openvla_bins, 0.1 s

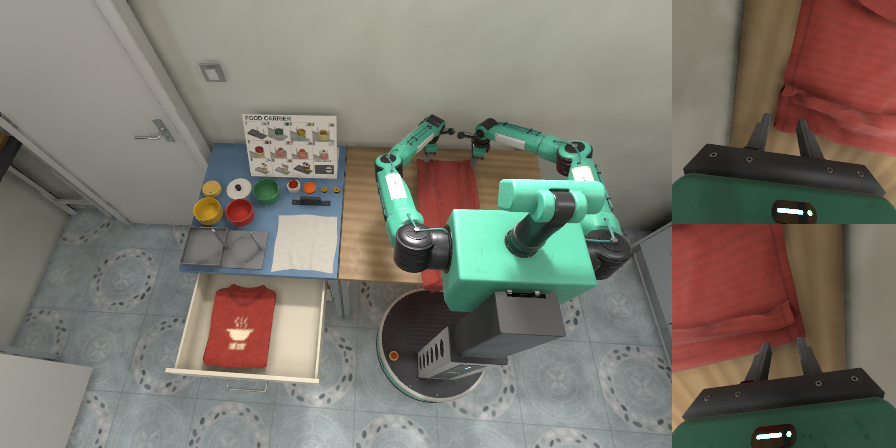R 635 -299 1683, 4 46 89, 13 -88 45, 38. L 425 -324 1704, 6 45 89, 2 89 -45, 38. Base. Camera 1625, -5 -45 -89

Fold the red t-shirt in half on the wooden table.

128 126 129 128 127 126 88 127 127 128 128 130 130 89 128 128 128
